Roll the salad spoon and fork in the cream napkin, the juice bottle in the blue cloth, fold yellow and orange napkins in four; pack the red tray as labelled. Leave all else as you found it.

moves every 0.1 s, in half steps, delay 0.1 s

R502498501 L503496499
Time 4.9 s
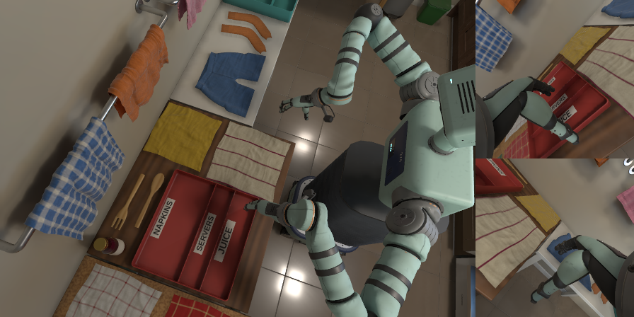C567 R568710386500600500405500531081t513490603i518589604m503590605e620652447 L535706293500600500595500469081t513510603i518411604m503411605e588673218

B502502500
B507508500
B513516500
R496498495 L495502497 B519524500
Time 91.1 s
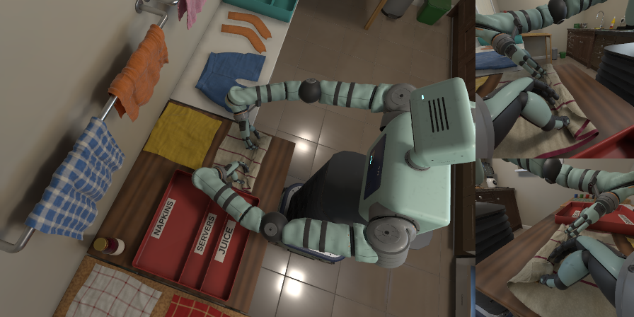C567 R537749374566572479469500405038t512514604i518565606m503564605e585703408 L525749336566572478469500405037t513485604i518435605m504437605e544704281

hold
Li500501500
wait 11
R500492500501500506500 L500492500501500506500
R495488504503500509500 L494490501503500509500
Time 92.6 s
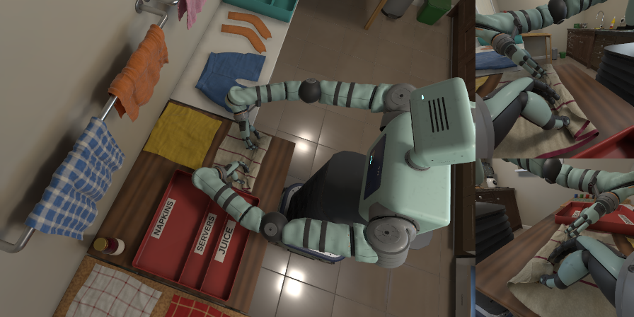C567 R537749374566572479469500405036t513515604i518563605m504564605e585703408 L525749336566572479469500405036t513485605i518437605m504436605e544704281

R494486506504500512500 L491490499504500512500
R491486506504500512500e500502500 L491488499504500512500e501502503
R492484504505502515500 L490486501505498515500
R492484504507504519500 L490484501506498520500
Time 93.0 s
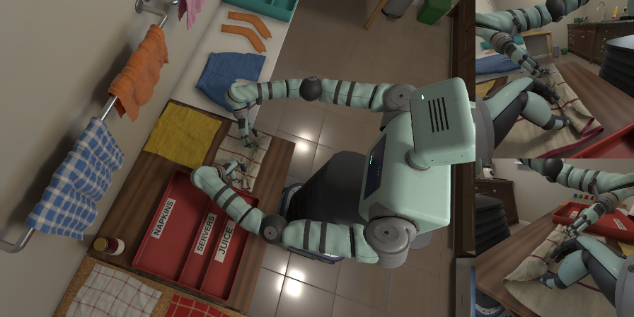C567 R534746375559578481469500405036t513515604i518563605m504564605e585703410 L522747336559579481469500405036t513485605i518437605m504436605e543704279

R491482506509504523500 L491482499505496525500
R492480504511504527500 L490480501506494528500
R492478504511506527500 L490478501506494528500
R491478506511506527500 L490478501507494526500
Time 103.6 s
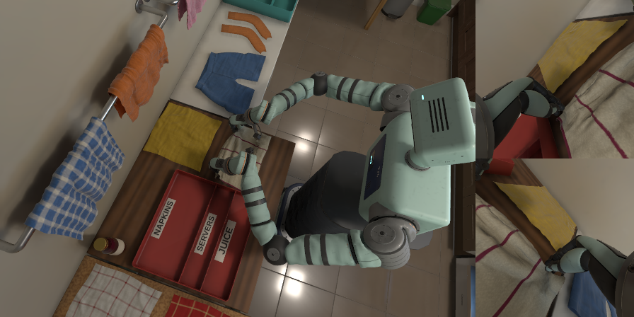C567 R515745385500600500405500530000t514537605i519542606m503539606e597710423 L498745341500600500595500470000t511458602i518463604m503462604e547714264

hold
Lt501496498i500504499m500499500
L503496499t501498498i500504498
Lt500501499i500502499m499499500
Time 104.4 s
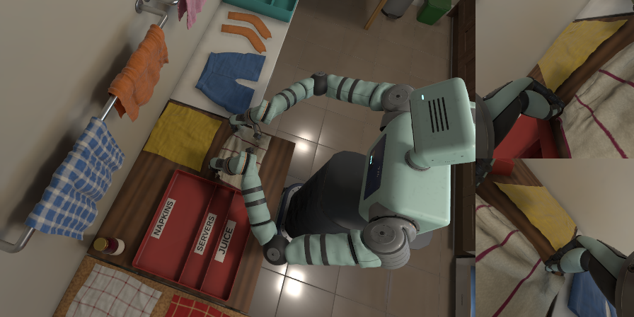C567 R515745385500600500405500530000t514537605i519542606m503539606e597710423 L498745341500600500595500469000t511460602i520458605m502460605e547714264

L506498499501500503500t499523501i501481502m499483502
L506498499502500504500t500519501i501482501m500485500
L506498499502500504500i499490499m501490499
L506496499i498496499
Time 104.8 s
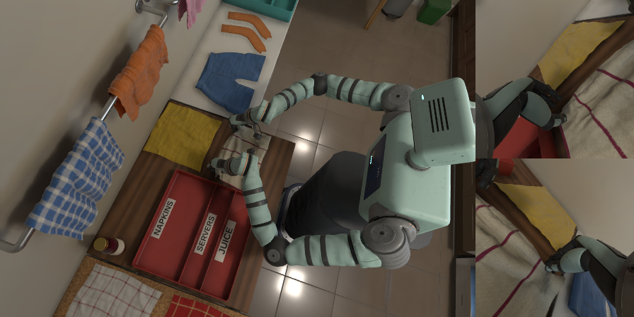C567 R515745385500600500405500530000t514537605i519542606m503539606e597710423 L499746341498600501595502469027t511481603i521440607m502443606e548714263

L506496499501500503500t501501501
L504498498502500504500i499500499
L503500499i499501499m501500500
L503502499t501499500i499501499m501501500
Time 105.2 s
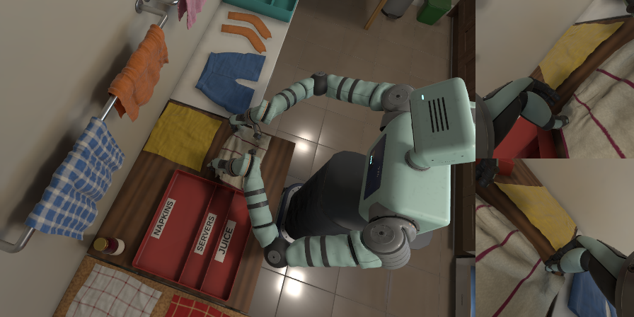C567 R515745385500600500405500530000t514537605i519542606m503539606e597710423 L499746341496600502595504469032t511483604i519438606m502439605e548715262

L503506499t501499500
L501508498
L501510498
L503512499
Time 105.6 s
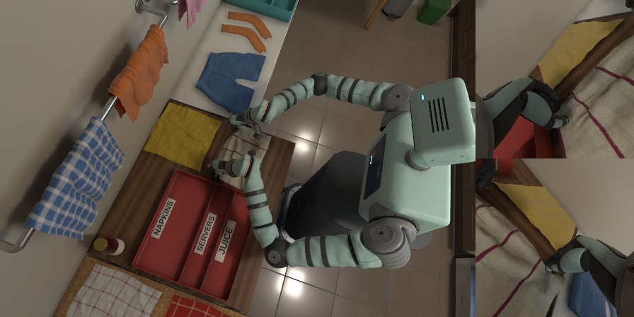C567 R515745385500600500405500530000t514537605i519542606m503539606e597710423 L499748341496600502595505469030t512482604i518439605m503440605e549716262

L503514499
L503512499
L503506499
hold
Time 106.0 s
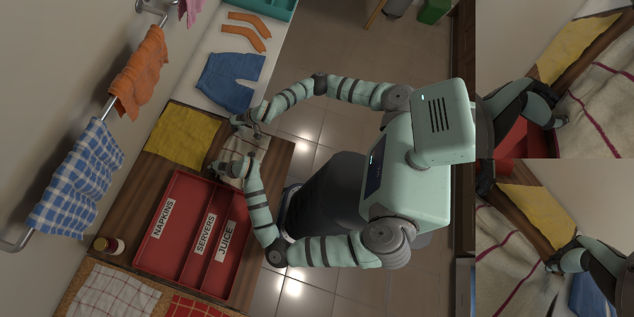C567 R515745385500600500405500530000t514537605i519542606m503539606e597710423 L499751341496600502595505469030t512482604i518439605m503440605e549717262

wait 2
L500498500
L500500500
L503502499
hold
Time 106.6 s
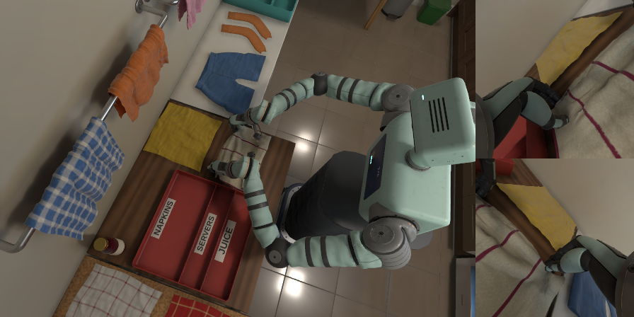C567 R515745385500600500405500530000t514537605i519542606m503539606e597710423 L499751341496600502595505469030t512482604i518439605m503440605e550717262

hold
L500504500
hold
L503504499
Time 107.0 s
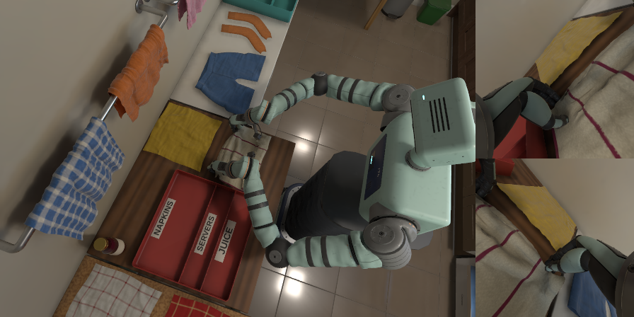C567 R515745385500600500405500530000t514537605i519542606m503539606e597710422 L499752341496600502595504469030t512482604i518439605m503440605e550717263

hold
Lt501500501
hold
Lt501496500i500504500m500505500
Lt501495500
Li500504500m500505500
Lt501495500i500505500m500505500
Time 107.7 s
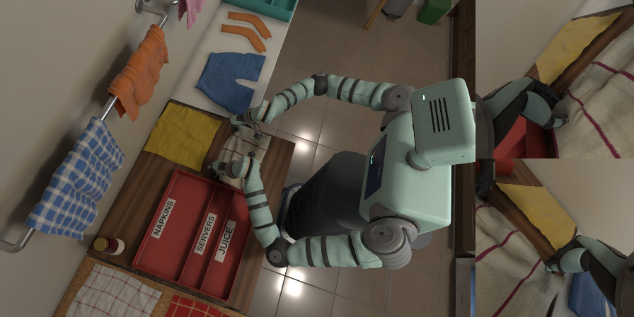C567 R515745385500600500405500530000t514537605i519542606m503539606e597710422 L499751341496600502595504469026t512481605i518442605m503443605e550717263

Lt501494500m500505500
L500504500i500505500m500505500
Lt500494500i500505500m500505500
Lt500493500i500505500m500505500
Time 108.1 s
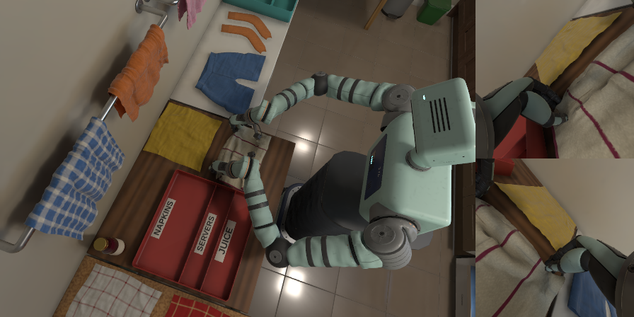C567 R515745385500600500405500530000t514537605i519542606m503539606e597710422 L499751341496600502595504469018t512478605i518447605m503448605e550717263

L501502498t500493500i500505500m500505500
L501504498t501492499i500505500m500506500
Lt500492499i500505500m500506500
Lt500492499i500506500m500506500
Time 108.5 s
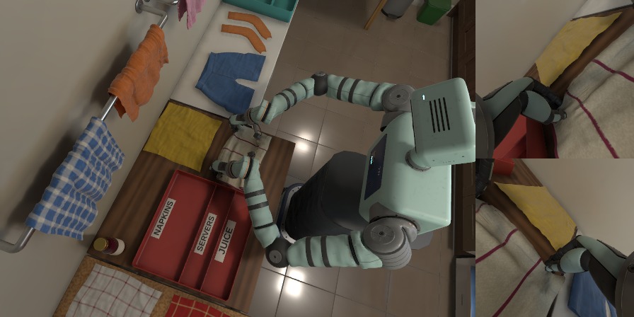C567 R515745385500600500405500530000t514537605i519542606m503539606e597710422 L499751341496600502595504469008t512473605i518453605m503454606e550717263

Li500506499m500506499
Lt500494499i500506498
Lt501491497i499506498m500504498
Lt503476490i498515493m501509495
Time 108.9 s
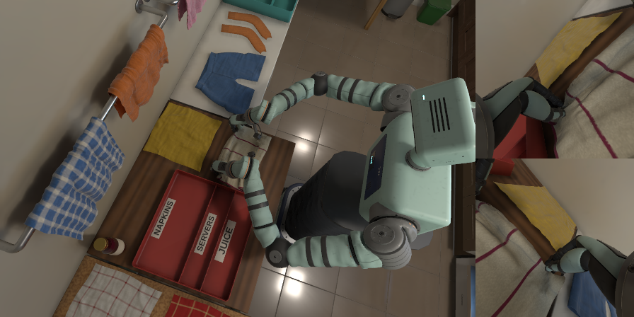C567 R515745385500600500405500530000t514537605i519542606m503539606e597710422 L499751341496600502595505469000t512470605i518457606m503459606e550717263

Lt505464480i497523488m502513492
Lt506461477i497525485m502514491
hold
Li497525485
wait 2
L503506499
hold
L503504499
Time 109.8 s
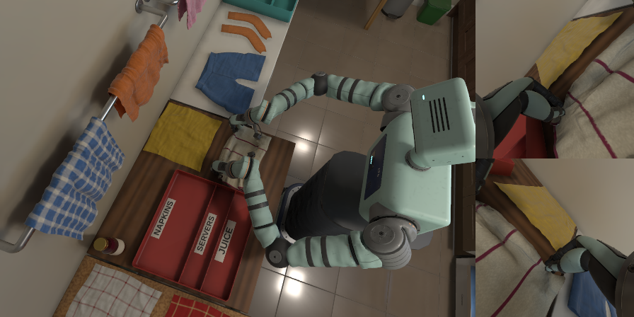C567 R515745385500600500405500530000t514537605i519542606m503539606e597710423 L499751341495600502595505469000t513468605i518458605m503461605e550717263

hold
hold
Ri494472483
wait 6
R505492496501500503500 L507490497499500502500
R509486494501500506500 L512476496
R512482496501500506500 L515468495
